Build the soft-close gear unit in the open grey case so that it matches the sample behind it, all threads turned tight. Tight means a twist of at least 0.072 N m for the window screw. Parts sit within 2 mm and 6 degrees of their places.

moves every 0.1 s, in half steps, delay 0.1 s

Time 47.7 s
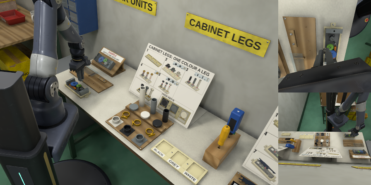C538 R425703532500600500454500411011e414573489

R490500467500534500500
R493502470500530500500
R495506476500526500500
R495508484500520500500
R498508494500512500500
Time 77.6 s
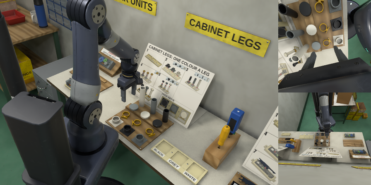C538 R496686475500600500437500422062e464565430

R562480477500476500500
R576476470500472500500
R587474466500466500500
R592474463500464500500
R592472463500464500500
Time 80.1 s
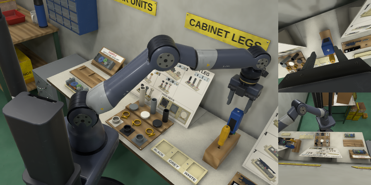C538 R608659432500600500572500431062e524597424

hold
R501498498
hold
hold
hold
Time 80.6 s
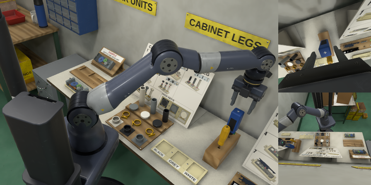C538 R610659431500600500573500431062e526599423

hold
hold
R496498502
hold
R496498502
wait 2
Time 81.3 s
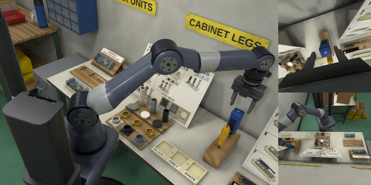C538 R610659432500600500572500431062e526599424

R491502492
R485508487
R488528492500498497500
R494552498
R497566500
R498568499
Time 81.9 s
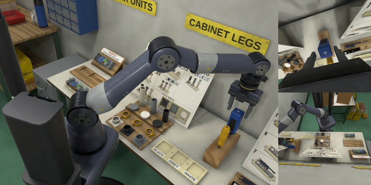C538 R608666430501600500573499432062e524596423

R498554499
R498534499
R497518500
R499510502
hold
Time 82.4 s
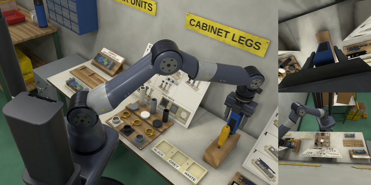C538 R608679430501600500573499432062e526599423

hold
hold
R498498499500500500460
R498498499500500500460
R497498500500500500460
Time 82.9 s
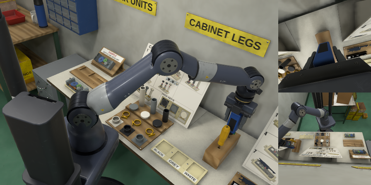C538 R608679430501600500573499432051e527599423

R497498500500500500460
R496498502500500500490
R497498500500500500490
R497490500500500500490
R497478500
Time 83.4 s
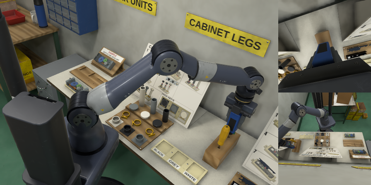C538 R608679430501600500573499432042e526599423

R497456500
R497438500
R497416500
R500398500
R489398498
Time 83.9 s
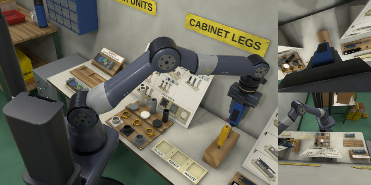C538 R608664430501600500573499432042e524597423

R470410492
R444436492
R415470498
R397490512
R396494532
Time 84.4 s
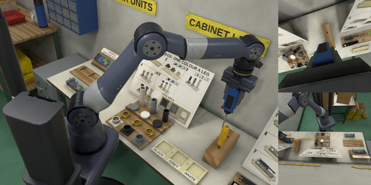C538 R594648429501600500573499432042e512584422

R399496548
R402496553
R405496553
R405496553
R405496553
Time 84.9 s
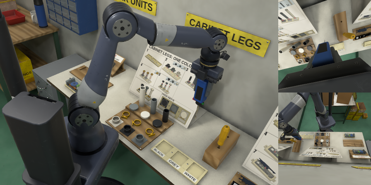C538 R567648442502600500573499432042e488571424

R406496551
R406496551
R403496552
R405496553
R406498554
